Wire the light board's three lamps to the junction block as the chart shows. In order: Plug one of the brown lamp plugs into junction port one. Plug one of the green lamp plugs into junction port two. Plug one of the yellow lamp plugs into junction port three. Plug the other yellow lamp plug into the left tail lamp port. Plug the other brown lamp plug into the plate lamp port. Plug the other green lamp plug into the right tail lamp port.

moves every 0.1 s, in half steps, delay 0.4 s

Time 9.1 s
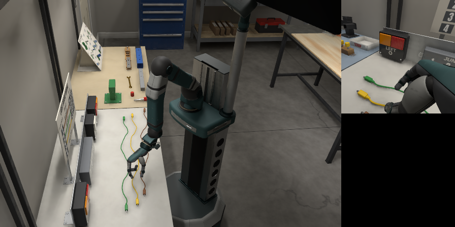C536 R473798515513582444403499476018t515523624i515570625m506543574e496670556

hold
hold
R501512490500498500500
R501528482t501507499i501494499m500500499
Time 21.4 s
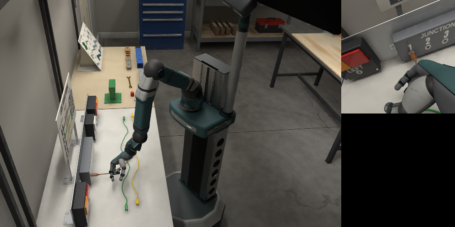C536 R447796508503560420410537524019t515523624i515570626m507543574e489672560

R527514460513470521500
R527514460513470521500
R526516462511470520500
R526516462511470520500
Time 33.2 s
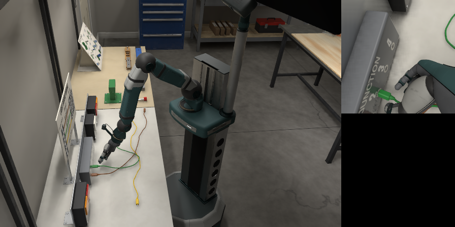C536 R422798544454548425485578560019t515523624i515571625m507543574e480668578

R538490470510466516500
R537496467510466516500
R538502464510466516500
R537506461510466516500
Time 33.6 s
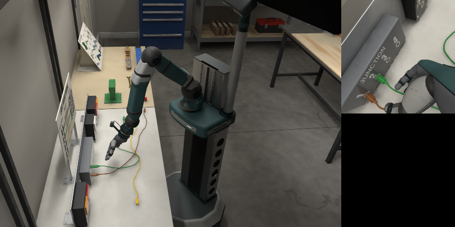C536 R431792540468551420461570560019t515523624i515571625m507543574e485663578

R536508459510466516500
R537510459510466516500
R537510459510466516500
R536510457510466516500
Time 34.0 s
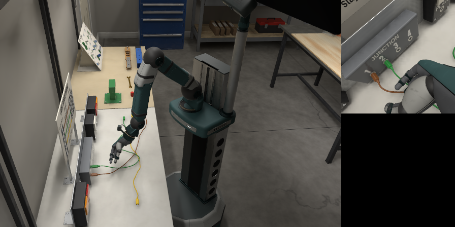C536 R439792533482554418439559553019t515523624i515571625m507543574e487663574

R536510457509466517500
R536512457509466517500
R536512457509466517500
R536510457509468517500
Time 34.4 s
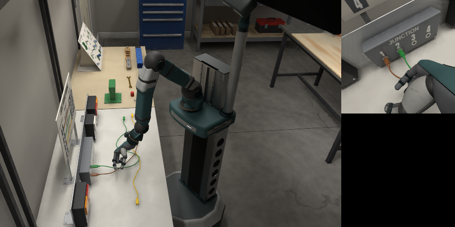C536 R447794525496560420421547539019t515523624i515571625m507543574e489665568

R536510459509468519500
R536512457509468519500
R538514457509468519500
R538514457507468519500
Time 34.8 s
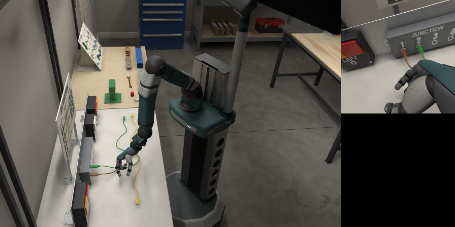C536 R455797516507566425408534521019t515523624i515571625m507543574e490668562

R538514457506468521500
R537516459506468521500
R537516459508468521500
R537518461506470521500
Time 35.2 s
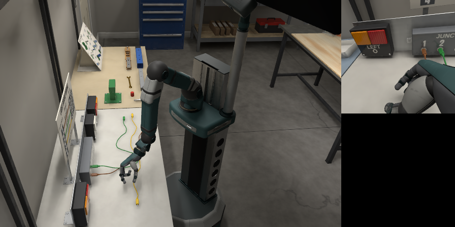C536 R463800507515572432402519500019t515523624i515571625m507543574e493672556

R528514469504476516500
R521512479503484511500
R512504487
hold
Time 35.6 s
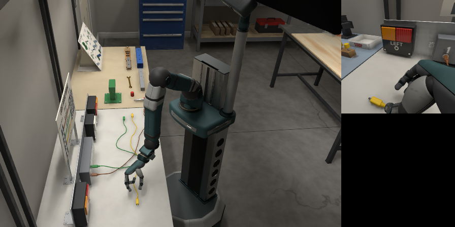C536 R470804499517578440403504477019t515523624i515571625m507543574e496676550

R500500500500500500500
hold
R499502498t500504500i500496500
R496514486500498500500
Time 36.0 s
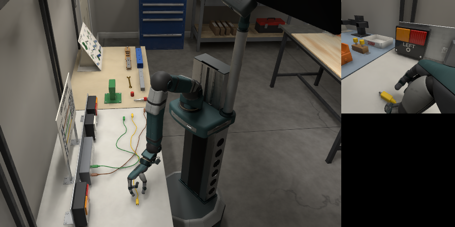C536 R473805496518580443405500470019t515523624i515571625m507543574e497678548

R492528477
R494534477500498500500i500498500
R498532485t501505499i501494499m500500498
R500520492t501500500i500498500m500500501
Rt500505499i500494499m500500499
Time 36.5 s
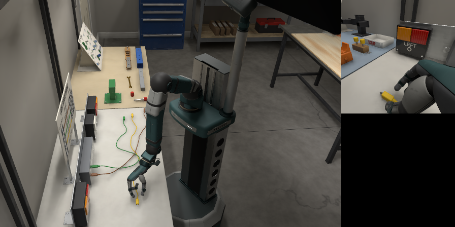C536 R472808494518580443405500469014t515526624i515568625m507543574e496681546

Rt500499500i499500500m500500501
Rt499501501i500497501
Rt499501501i500498501
Ri500497501
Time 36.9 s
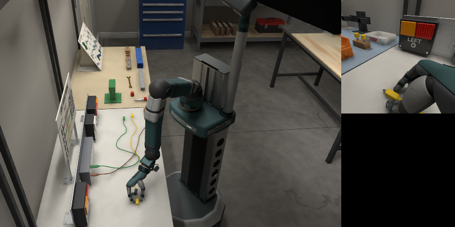C536 R472813491519580443405500469010t516529623i516564625m507543573e495685543

Rt499504500i500494500
Ri501494500
Rt500504500i501493499
Rt500503499i501495498
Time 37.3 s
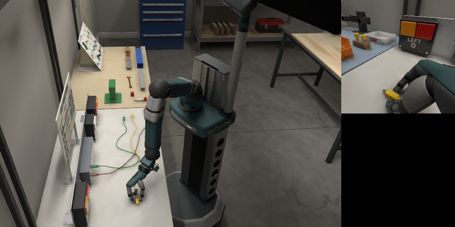C536 R472813491519580443405500469007t516530624i516561626m507543574e495685544

Rt500508497i501491496m500500498
Rt500513496i502487495m500500497
Rm500500497
Rt501513496m500500497
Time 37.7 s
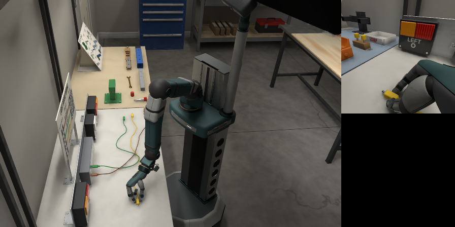C536 R472812491519580443405500469004t516532625i516557626m507543574e495685544

Rm500500497
Rm500500497
Rt500508498i501491497m500500497
Rt500506498i501493497m500500497
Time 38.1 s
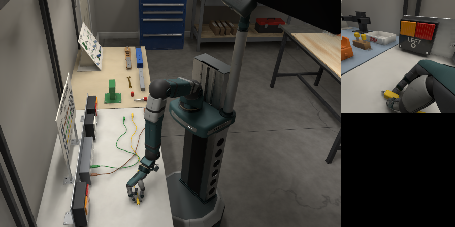C536 R472813491519580443405500469003t516532624i516556625m507543570e495685543

R500498500i501493498m500500497
R500478500501502498500t500507498m500500497
R499456502498506493500m500501498
R495444511496514486500i501492497m500501498
R488444519494522479500
